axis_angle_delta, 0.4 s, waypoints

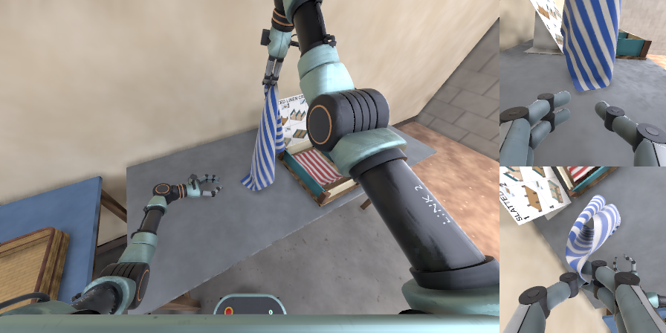R 695 -59 502, 24 14 -96, -97 3 -24, 0, tips 0 -1 143, 12 0 146, -12 2 146. L 598 152 71, 45 -84 -31, -88 -47 0, 29, tips 0 24 145, 12 -23 146, -12 -23 147. Base. Head 0 48. Camera 131 0 717, 67 0 -74, 0 -100 0

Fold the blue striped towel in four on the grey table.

right position: 0.0 0.0 0.5; rotation: -0.33 -0.28 0.90 0.1; thumb: 0.0 2.4 -1.6; index: 0.0 -2.1 -1.3; middle: 0.0 -2.3 -1.3
left position: 0.0 0.0 0.5; gripper: 2.9; thumb: 0.0 0.0 0.0; index: 0.0 0.0 0.0; middle: 0.0 0.0 0.0
